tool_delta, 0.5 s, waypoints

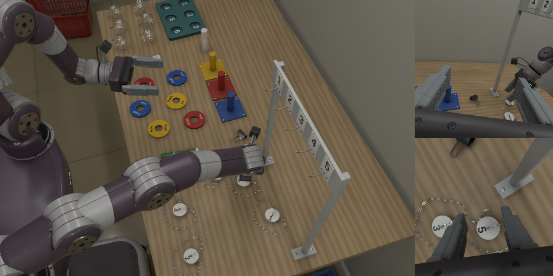R 82 1019 580, 2 91 41, 99 2 -10, 52. L -165 801 752, 100 7 -6, -6 -1 -100, 94. Camera 1875, -2 83 56, 100 3 0

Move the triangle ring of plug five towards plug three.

R498502504499501499500 L500501500500500500500
